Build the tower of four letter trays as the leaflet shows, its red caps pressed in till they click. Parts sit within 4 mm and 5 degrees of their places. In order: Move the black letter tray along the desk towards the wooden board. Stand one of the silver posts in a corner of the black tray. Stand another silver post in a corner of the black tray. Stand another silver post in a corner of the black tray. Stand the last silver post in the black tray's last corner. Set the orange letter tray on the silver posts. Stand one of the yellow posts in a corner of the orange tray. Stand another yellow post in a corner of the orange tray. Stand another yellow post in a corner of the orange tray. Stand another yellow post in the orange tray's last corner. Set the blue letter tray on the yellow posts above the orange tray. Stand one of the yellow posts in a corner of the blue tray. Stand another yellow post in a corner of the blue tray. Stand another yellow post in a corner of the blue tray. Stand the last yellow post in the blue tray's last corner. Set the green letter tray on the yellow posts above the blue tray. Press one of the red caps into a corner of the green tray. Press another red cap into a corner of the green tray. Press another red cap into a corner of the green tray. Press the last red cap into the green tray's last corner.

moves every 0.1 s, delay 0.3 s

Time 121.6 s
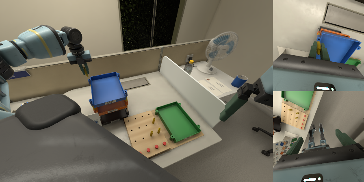C544 R562555274500600500585500447110e619535234 L422597385500600500594500535013e386542317 E532544

L501519502
L501522501
L500518500501500500500
L500511500
hold
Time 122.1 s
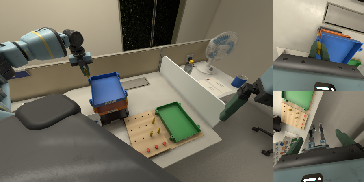C544 R562555274500600500585500447110e619535234 L422601386500600500594500535013e387543318 E532544

hold
hold
L500501500500500500513
hold
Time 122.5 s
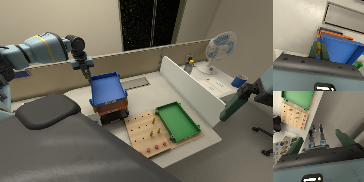C544 R562555274500600500585500447110e619535234 L422606386500600501594500535013e387544318 E532544

hold
hold
L500498500
L500488500
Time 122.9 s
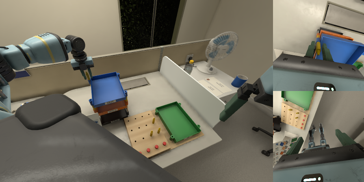C544 R562555274500600500585500447110e619535234 L422607386500600501594500535026e386544318 E532544

L501475500500500500504
L504462498e500489500
L509458495
L523469489
L537487482
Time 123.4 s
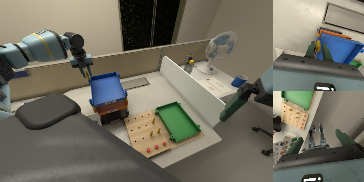C544 R562555274500600500585500447110e619535234 L422601386500600501594500535030e386543317 E532544

L545501479
L546508479
L547511479e513493510
L547511478
